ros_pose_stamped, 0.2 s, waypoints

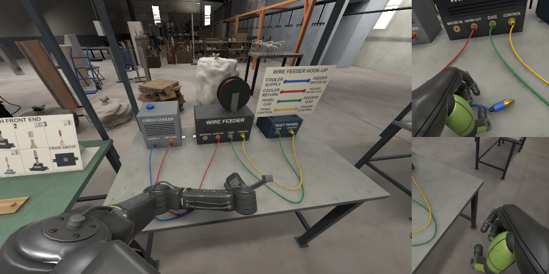R 408 -310 250, 24 44 -87, 70 -70 -16, 12, tips 17 27 106, 17 67 108, 6 43 74, -10 40 66, -21 39 60. L 492 65 39, 41 -24 -88, -59 -81 -6, 12, tips 17 -28 106, 18 -66 107, 6 -44 74, -10 -40 66, -21 -39 60. Base. Camera 98 39 599, 70 37 -61, 47 -88 0
right_pose: {position: {x: 0.4079, y: -0.3100, z: 0.2500}, orientation: {x: -0.900, y: -0.352, z: -0.196, w: 0.168}}
right_gripper: {position: 0.0124}
right_thumb: {thumb_x: 0.0170, thumb_y: 0.0274, thumb_z: 0.1064}
right_index: {index_x: 0.0174, index_y: 0.0666, index_z: 0.1078}
right_middle: {middle_x: 0.0064, middle_y: 0.0430, middle_z: 0.0737}
right_ring: {ring_x: -0.0098, ring_y: 0.0402, ring_z: 0.0660}
right_little: {little_x: -0.0215, little_y: 0.0387, little_z: 0.0597}
left_pose: {position: {x: 0.4917, y: 0.0646, z: 0.0386}, orientation: {x: 0.919, y: -0.308, z: 0.240, w: 0.050}}
left_gripper: {position: 0.0121}
left_thumb: {thumb_x: 0.0173, thumb_y: -0.0280, thumb_z: 0.1062}
left_index: {index_x: 0.0177, index_y: -0.0663, index_z: 0.1075}
left_middle: {middle_x: 0.0059, middle_y: -0.0438, middle_z: 0.0738}
left_ring: {ring_x: -0.0098, ring_y: -0.0400, ring_z: 0.0659}
left_little: {little_x: -0.0211, little_y: -0.0387, little_z: 0.0600}
base: {forward: 0.0000, left: 0.0000, turn_left: 0.000}

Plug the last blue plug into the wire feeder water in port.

right_pose: {position: {x: 0.4082, y: -0.3096, z: 0.2500}, orientation: {x: -0.900, y: -0.351, z: -0.198, w: 0.168}}
right_gripper: {position: 0.0131}
right_thumb: {thumb_x: 0.0170, thumb_y: 0.0275, thumb_z: 0.1064}
right_index: {index_x: 0.0169, index_y: 0.0664, index_z: 0.1077}
right_middle: {middle_x: 0.0064, middle_y: 0.0433, middle_z: 0.0729}
right_ring: {ring_x: -0.0099, ring_y: 0.0416, ring_z: 0.0647}
right_little: {little_x: -0.0210, little_y: 0.0389, little_z: 0.0598}
left_pose: {position: {x: 0.5128, y: 0.0451, z: 0.0033}, orientation: {x: 0.919, y: -0.307, z: 0.241, w: 0.052}}
left_gripper: {position: 0.0127}
left_thumb: {thumb_x: 0.0174, thumb_y: -0.0279, thumb_z: 0.1063}
left_index: {index_x: 0.0170, index_y: -0.0675, index_z: 0.1074}
left_middle: {middle_x: 0.0058, middle_y: -0.0438, middle_z: 0.0733}
left_ring: {ring_x: -0.0098, ring_y: -0.0399, ring_z: 0.0657}
left_little: {little_x: -0.0218, little_y: -0.0397, little_z: 0.0594}
base: {forward: -0.0003, left: 0.0005, turn_left: 0.000}
